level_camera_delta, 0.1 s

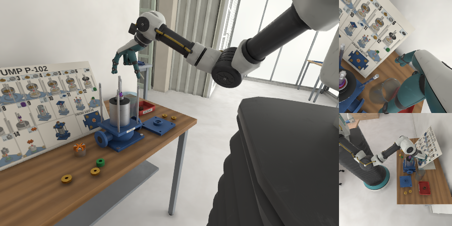R -158 186 755, 0 100 -2, -91 1 41, 96, tips 15 -12 123, 24 105 124, 6 106 125, -10 40 66, -22 39 60. Base. Camera 435, 4 42 91, 99 -10 0

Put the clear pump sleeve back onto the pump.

R500534540501501500499t500500500i500501500m500501500r500500500l500500500 B500500500
